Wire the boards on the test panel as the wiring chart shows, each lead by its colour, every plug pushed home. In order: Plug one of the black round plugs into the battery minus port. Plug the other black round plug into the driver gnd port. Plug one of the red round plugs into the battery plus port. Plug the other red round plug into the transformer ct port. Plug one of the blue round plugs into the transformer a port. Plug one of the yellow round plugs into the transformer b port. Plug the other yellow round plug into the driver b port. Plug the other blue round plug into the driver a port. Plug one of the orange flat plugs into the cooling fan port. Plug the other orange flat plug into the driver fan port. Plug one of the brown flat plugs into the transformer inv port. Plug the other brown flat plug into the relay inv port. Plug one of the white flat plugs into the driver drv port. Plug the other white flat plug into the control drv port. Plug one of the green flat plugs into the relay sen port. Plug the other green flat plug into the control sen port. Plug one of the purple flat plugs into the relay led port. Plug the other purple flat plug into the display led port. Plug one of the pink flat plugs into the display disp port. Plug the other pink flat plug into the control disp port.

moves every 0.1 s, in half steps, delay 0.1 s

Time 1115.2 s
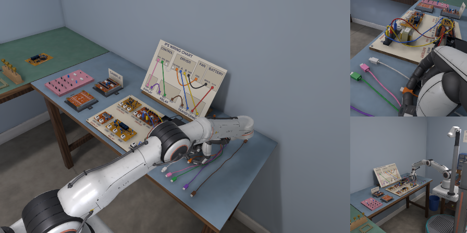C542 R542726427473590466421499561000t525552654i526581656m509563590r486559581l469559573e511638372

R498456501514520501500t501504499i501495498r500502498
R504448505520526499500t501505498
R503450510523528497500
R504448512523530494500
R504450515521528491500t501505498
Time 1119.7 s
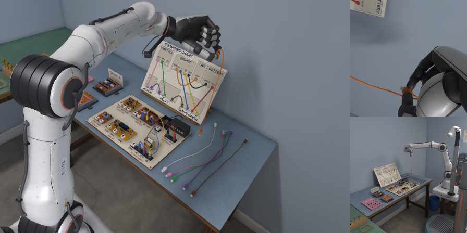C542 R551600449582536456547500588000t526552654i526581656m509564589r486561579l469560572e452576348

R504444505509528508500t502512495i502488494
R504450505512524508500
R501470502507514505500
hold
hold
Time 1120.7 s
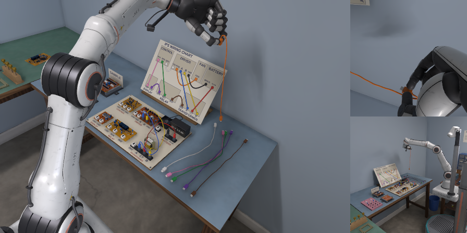C542 R550591450571544445561498579000t526552654i526581656m509564589r486561579l469560572e455582361

hold
hold
hold
hold
hold
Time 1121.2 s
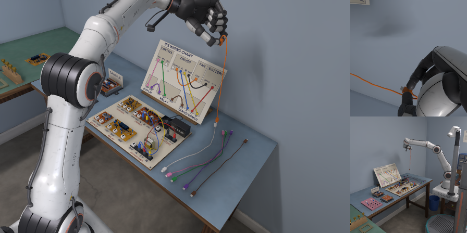C542 R551591449572544445561498579000t526552654i526581656m509564589r486561579l469560572e455582360

hold
hold
hold
hold
hold
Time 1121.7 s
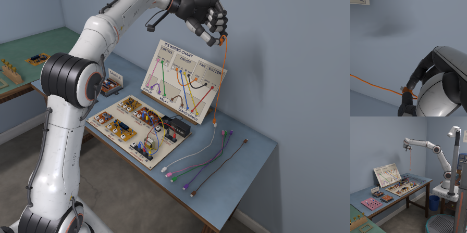C542 R551591449572544445561498579000t526552654i526581656m509564589r486561579l469560572e455582360

hold
hold
hold
hold
hold
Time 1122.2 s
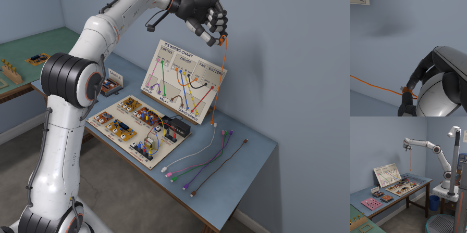C542 R551591449572544445561498579000t526552654i526581656m509564589r486561579l469560572e455582360

hold
hold
hold
hold
hold
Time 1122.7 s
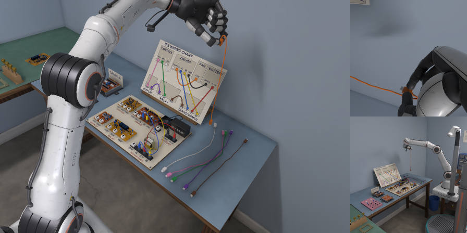C542 R551591449572544445561498579000t526552654i526581656m509564589r486561579l469560572e455582360

hold
hold
hold
hold
hold
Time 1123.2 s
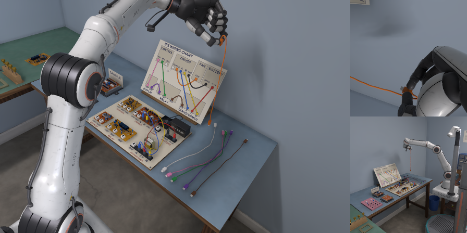C542 R551591449572544445561498579000t526552654i526581656m509564589r486561579l469560572e455582360

hold
hold
hold
hold
hold
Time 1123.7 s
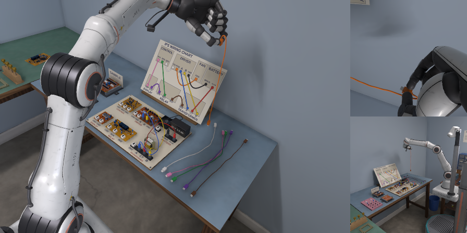C542 R551591449572544445561498579000t526552654i526581656m509564589r486561579l469560572e455582360

hold
hold
hold
hold
hold
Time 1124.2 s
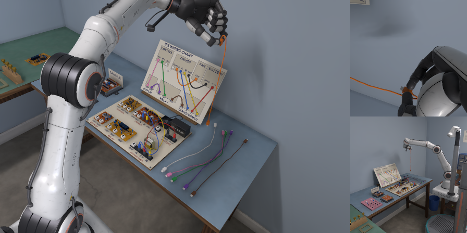C542 R551591449572544445561498579000t526552654i526581656m509564589r486561579l469560572e455582360

B499502500
B493508500
B484518500
B474528500
Ri501494498 B466537500
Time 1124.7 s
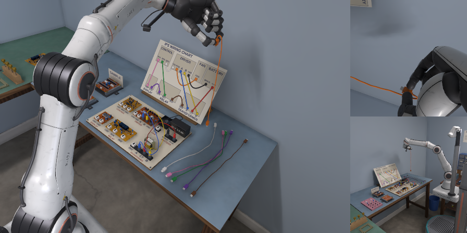C542 R545591449571544445561499579000t526552654i526581656m509564589r486561579l469560572e451582360

B462542500
B460545500
Ri501494497 B459545500
B462541500
B467536500
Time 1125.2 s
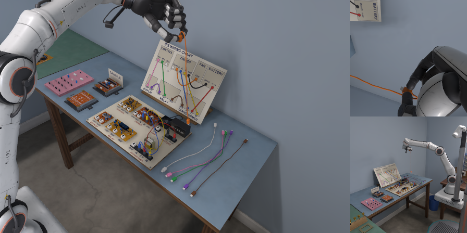C542 R512591447572544445561498579000t526552654i526581657m509564589r486561579l469560572e420582359

B474529501
B482520501
R503498497 B492509500
hold
hold
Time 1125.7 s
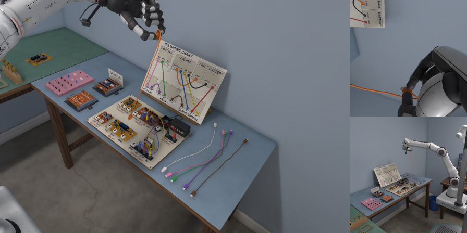C542 R497591447572544446561498579000t526552654i526581657m509564589r486561579l469560572e402582358

hold
hold
hold
hold
hold
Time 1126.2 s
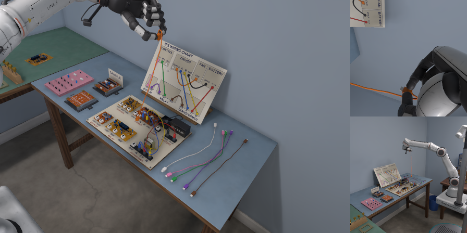C542 R498591447572544446561498579000t526552654i526581657m509564589r486561579l469560572e402582358

hold
hold
hold
hold
hold
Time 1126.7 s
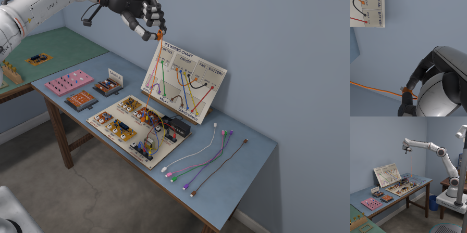C542 R498591447572544446561498579000t526552654i526581657m509564589r486561579l469560572e402582358

hold
hold
hold
hold
hold
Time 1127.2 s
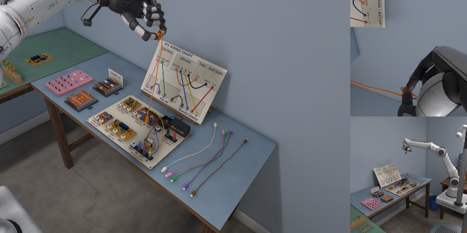C542 R498591447572544446561498579000t526552654i526581657m509564589r486561579l469560572e402582358

hold
hold
hold
hold
hold
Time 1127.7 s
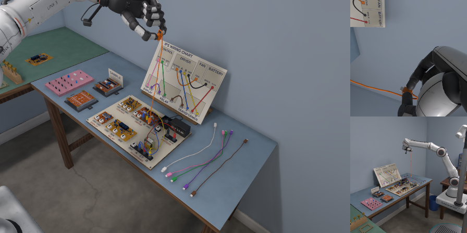C542 R498591447572544446561498579000t526552654i526581657m509564589r486561579l469560572e402582358

hold
hold
hold
hold
hold
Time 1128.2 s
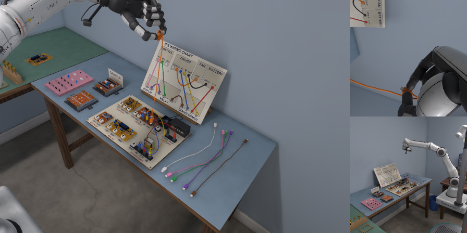C542 R498591447572544446561498579000t526552654i526581657m509564589r486561579l469560572e402582358

hold
hold
hold
hold
hold
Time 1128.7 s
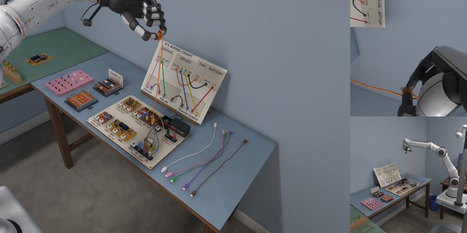C542 R498591447572544446561498579000t526552654i526581657m509564589r486561579l469560572e402582358

hold
hold
hold
hold
hold
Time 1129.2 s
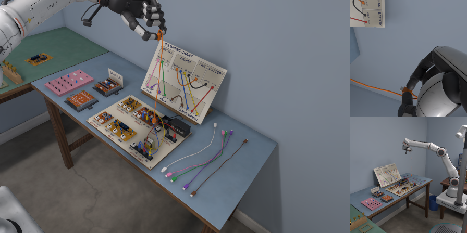C542 R498591447572544446561498579000t526552654i526581657m509564589r486561579l469560572e402582358

hold
hold
hold
R481496467504502505500
R460496437508504509500
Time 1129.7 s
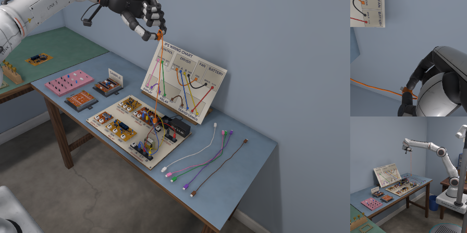C542 R497591446571544445561498579000t526552654i526581657m509564589r486561579l469560572e402582358

R446492418512506511500
R445500416511508514500t501507497i502492496
R446510415511508517500t501508496i502491495
R447518419511508517500t501510496i502490495
R450530422510510515500t502511495i502489494
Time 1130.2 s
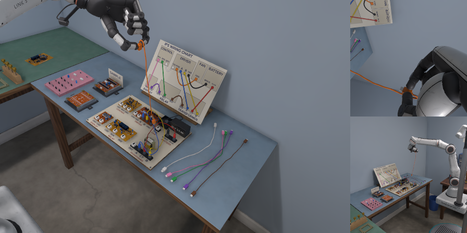C542 R481594423562558448566498575000t526552654i526581656m509564589r486561579l469560572e393572333

R450544425510510515500t502512495i502487493
R455554431510508515500
R460562437510508515500
R466574445510510515500
R472582456510510515500
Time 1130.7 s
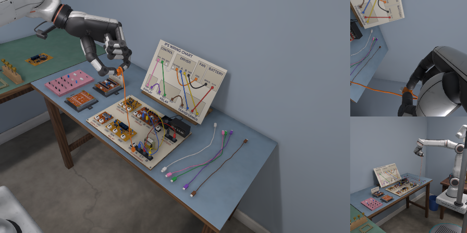C542 R469610406551570450571499570000t526552654i526581656m509564589r486561579l469560572e388571313

R482588471510508515500
R492590483510508515500
R499596493510508515500
R503596497510506515500
R504598502511506514500
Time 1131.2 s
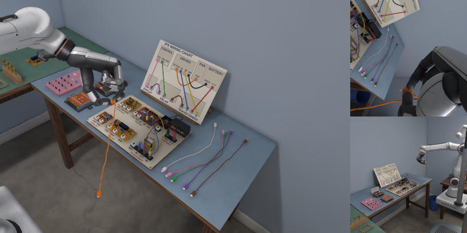C542 R466633402539579453575502566000t526552654i526581656m509564589r486561579l469560572e386572309

R504598502511506514500
R504596502511506514500
R505596503512506511500
R509596514503500500500
R510596525491492489500
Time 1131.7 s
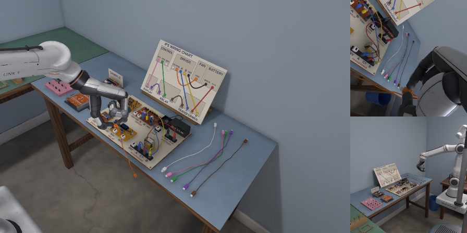C542 R466660404527587458579505561000t526552654i526581656m509564589r486561579l469560572e387571314

R511598532486490486500
R513594536486490483500
R521586548486490483500
R528572563486488483500
R538548575487488484500
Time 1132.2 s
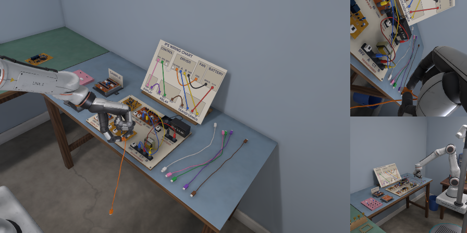C542 R472685414541576449575504566000t526552654i526581656m509564589r486561579l469560572e396573337

R544526583487488484500
R548508587487490484500
R549500592488490482500
R547494590488488482500
R549494589486488483500
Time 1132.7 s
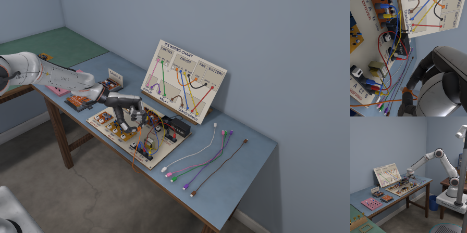C542 R485690437555562444570504572000t526552654i526581656m509564589r486561579l469560572e403585363

R549494586486488483500
R549496589486488483500
R549498589488488482500
R547502583489490483500
R540514568487490484500
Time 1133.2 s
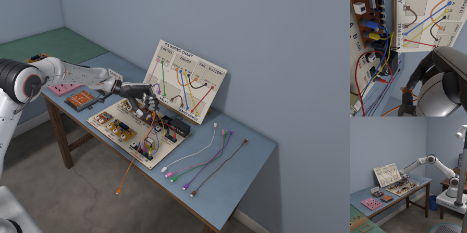C542 R500690463568544441564505577000t526552654i526581656m509564589r486561579l469560572e410607386

R528524547490490488500
R515518524495492491500
hold
Rt501511495i502489494
Rt501507497i501493496
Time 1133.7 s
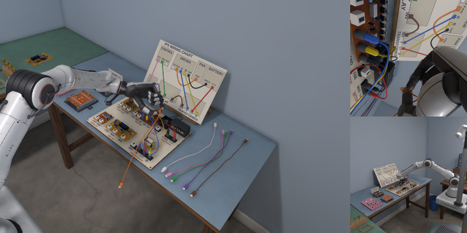C542 R504693469573537442561505579000t526552654i526581656m509564589r486561579l469560572e412615392

R502498499t501505498i501494497
hold
hold
hold
hold
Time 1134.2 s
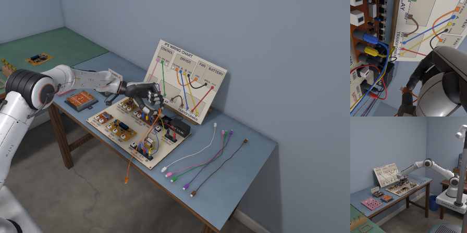C542 R504693470573537442560505580000t526551654i526581656m509564589r486561579l469560572e412615391

hold
hold
hold
hold
hold
